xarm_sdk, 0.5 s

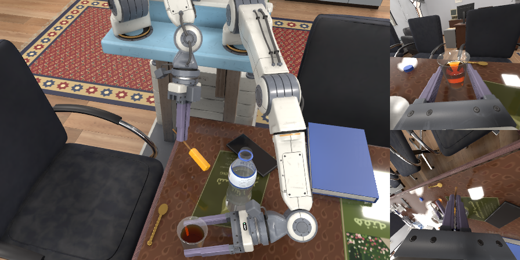R 657 82 882, 50 5 -86, -76 49 -42, 3. L 885 157 801, 25 -94 -21, -97 -26 0, 57. Camera 1204 247 1501, -67 -16 -72, -23 97 0
right.set_servo_cartesian([657.0, 81.9, 882.1, -154.4, 16.5, -115.1])
right.set_gripper_position(30)
left.set_servo_cartesian([884.6, 156.6, 801.1, -179.9, -77.8, -75.0])
left.set_gripper_position(608)

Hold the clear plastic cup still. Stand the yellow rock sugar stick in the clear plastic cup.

right.set_servo_cartesian([706.4, 79.7, 918.3, -147.7, 3.6, -93.1])
right.set_gripper_position(0)
left.set_servo_cartesian([884.6, 156.5, 800.8, -180.1, -77.9, -74.9])
left.set_gripper_position(597)
